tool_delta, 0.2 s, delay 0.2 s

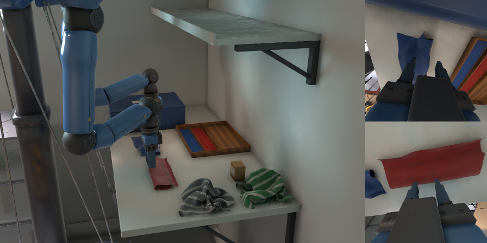R -131 663 1329, 0 100 0, 23 0 -97, 43. L -148 629 1659, 0 100 0, 97 0 23, 51. Base. Camera 709, 0 35 94, 100 1 0

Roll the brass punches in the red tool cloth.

R524500497500499500500 L500500500 B500500500
